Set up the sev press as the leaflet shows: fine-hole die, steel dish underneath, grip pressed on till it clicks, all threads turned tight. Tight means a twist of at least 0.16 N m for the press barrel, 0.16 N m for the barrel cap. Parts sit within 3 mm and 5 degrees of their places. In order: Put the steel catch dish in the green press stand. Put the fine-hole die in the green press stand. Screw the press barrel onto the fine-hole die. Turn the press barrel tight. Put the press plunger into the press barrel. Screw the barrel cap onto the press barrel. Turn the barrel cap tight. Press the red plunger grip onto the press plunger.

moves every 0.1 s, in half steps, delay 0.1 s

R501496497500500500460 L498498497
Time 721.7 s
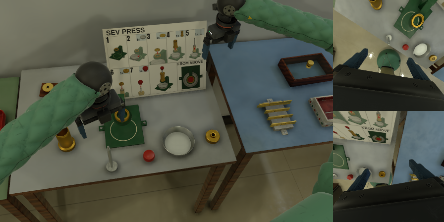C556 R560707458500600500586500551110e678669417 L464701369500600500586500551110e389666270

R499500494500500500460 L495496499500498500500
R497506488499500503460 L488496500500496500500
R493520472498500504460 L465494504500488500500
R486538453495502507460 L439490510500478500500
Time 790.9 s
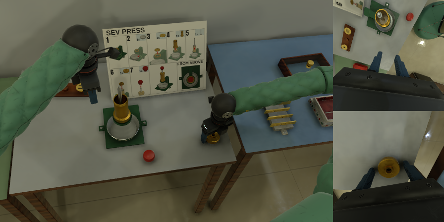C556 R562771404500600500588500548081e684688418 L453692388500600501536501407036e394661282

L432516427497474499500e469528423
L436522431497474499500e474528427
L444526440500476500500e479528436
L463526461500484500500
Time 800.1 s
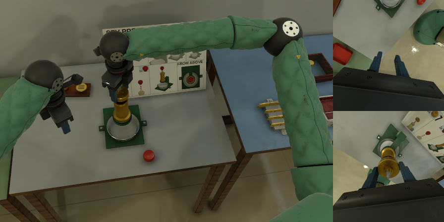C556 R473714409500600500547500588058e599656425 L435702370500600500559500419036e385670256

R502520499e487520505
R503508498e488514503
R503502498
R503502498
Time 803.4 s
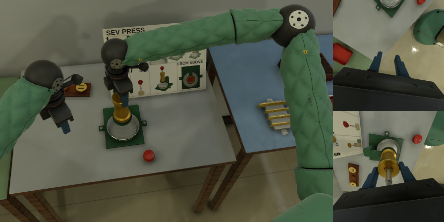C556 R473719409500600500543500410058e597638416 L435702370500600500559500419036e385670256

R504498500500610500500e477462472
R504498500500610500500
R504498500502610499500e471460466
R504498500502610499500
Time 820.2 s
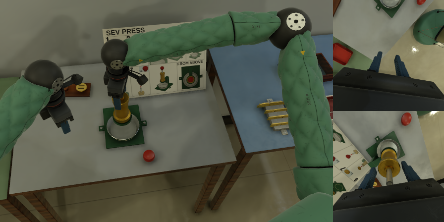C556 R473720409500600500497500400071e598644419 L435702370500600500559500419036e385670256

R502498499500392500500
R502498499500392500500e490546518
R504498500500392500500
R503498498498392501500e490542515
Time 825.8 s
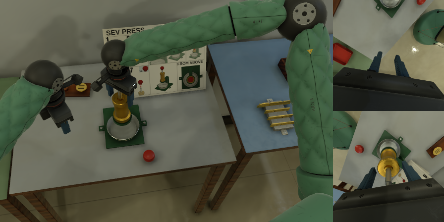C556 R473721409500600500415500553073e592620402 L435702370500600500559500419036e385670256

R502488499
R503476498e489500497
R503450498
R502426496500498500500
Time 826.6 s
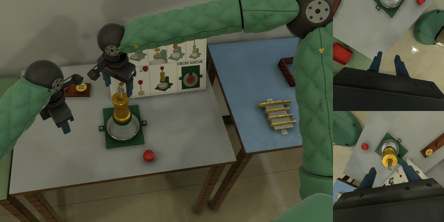C556 R472704405499600500410499543073e595615398 L435702370500600500559500419036e385670256

R505532453500464500500
R512538449500464500500
R524544449499466503500
R534552452499466503500
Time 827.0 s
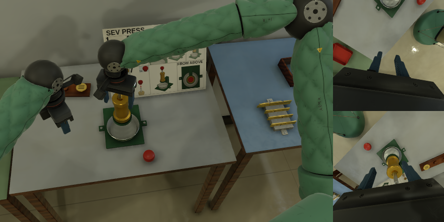C556 R473711396499600500402499521073e595617401 L435702370500600500559500419036e385670257

R545566455500464500500e505528525
R551574461500466500500e505530525
R554580466500466500500
R556582469500466500500
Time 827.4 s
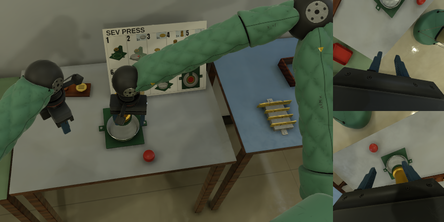C556 R483726387499600500400499495073e599621405 L435702370500600500559500419036e385670257

R556584472500466500500
R554586473501466497500
R546580475501468497500
R538570478500474500500e490538522
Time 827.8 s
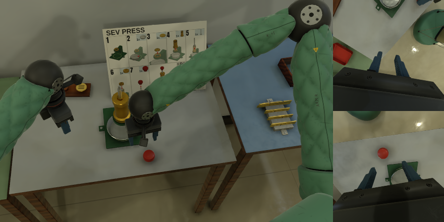C556 R494746381500600500405500469073e602629411 L435702370500600500559500419036e385670256

R529554486500482500500e487530517
R517534493500490500500
R507516496
R503506498
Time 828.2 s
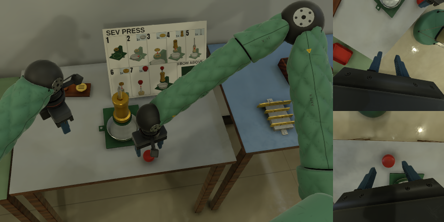C556 R499756379500600500409500458073e601634414 L435702370500600500559500419036e385670256

hold
hold
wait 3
R502502499500500500495
R502508499
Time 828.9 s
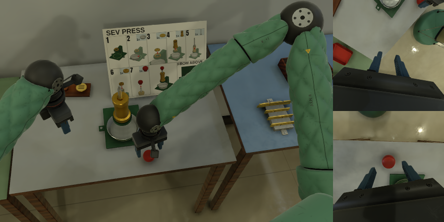C556 R499757379500600500409500458073e600634414 L435702370500600500559500419036e385670256

R503520498
R503532498
R502540499
R502542499
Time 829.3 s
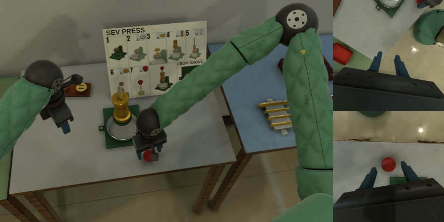C556 R499763378500600500409500458068e598636415 L435702370500600500559500419036e385670256

R502532499
R503520498
R503510498
hold
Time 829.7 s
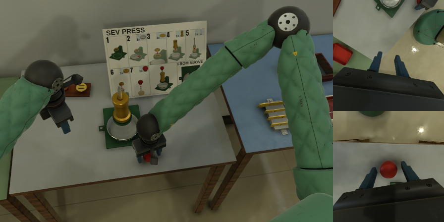C556 R499769378500600500409500458068e595640417 L435702370500600500559500419036e385670256

hold
R503498501
hold
R502498499
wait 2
R502496499500500500460
R502496499500500500460
R502498499500500500460
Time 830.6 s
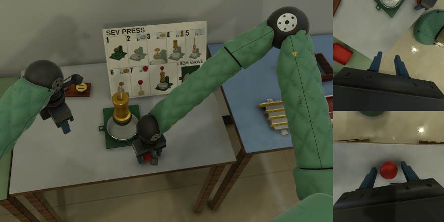C556 R499770378500600500409500458068e594641417 L435702370500600500559500419036e385670256

R503498501500500500460
R503498501500500500460
R502498499501500502490
R502498499501500502490
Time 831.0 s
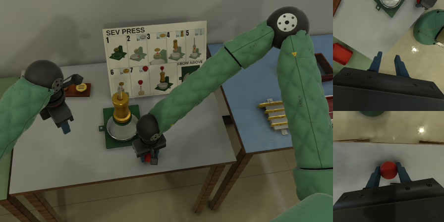C556 R499770378500600500409500458044e594641417 L435702370500600500559500419036e385670256

R502498499500500500490
Re491506501
hold
hold
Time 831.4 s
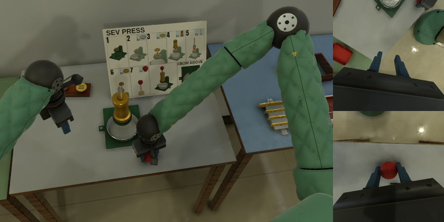C556 R499770378500600500409500458044e594640417 L435702370500600500559500419036e385670256

hold
hold
R503490498
R503476498500498500500
R502448499500496500500
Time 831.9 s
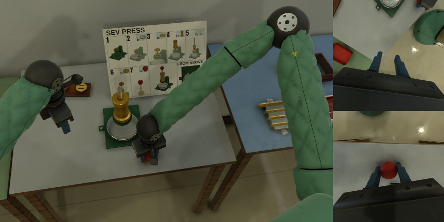C556 R499769378500600500409500458044e594640416 L435702370500600500559500419036e385670256

R503422501500494500500
R503402501500492500500
R502392499500490500500e539468487
R502388499500490500500e537466483
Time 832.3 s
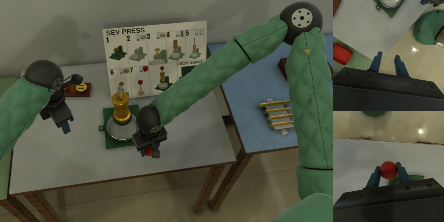C556 R499754378500600500411500454044e602634414 L435702370500600500559500419036e385670256

R502390499500490500500e535472484
R501390502500490500500e531478486
R499390505500490500500e527480487
R493392511500490500500e517484490
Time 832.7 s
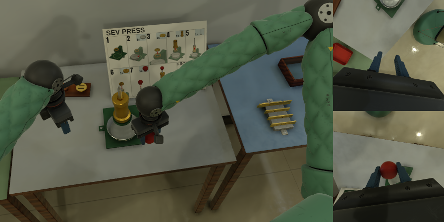C556 R499728379500600500416500446044e613624409 L435702370500600500559500419036e385670256

R484396521499488498500e508490493
R474404534499484498500e494496497
R462418546500482500500
R453430558501482502500
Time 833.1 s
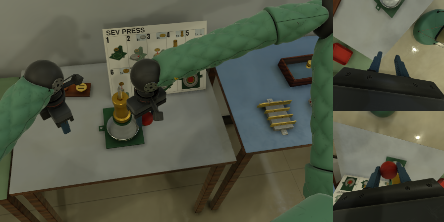C556 R495708383500600500421500439044e615621407 L435702370500600500559500419036e385670256

R446444566500482500500
R444458570500484500500e446520511
R445466569501484502500
R450472562501484502500
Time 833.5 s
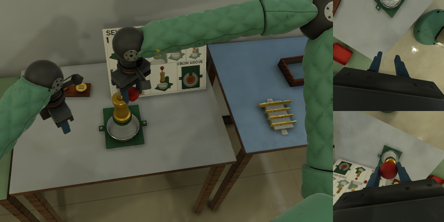C556 R483696397501600499430500429044e608624408 L435702370500600500559500419036e385670256

R457482553503486501500
R472504535503490501500
R490522515
R500524504
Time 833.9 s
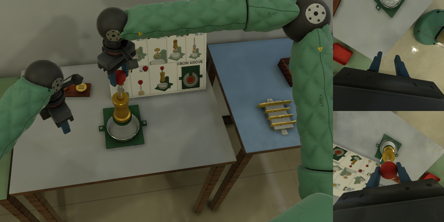C556 R473693409501600500437500422044e600627410 L435702370500600500559500419036e385670256

R502516499
R503506498
hold
hold
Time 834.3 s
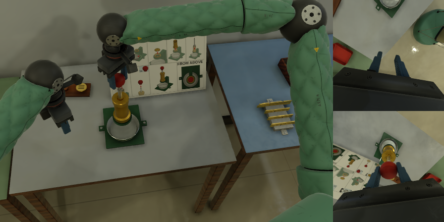C556 R473697409500600500438500422044e599629411 L435702370500600500559500419036e385670256

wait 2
R503498498
R503500498
R503502498
R505506497
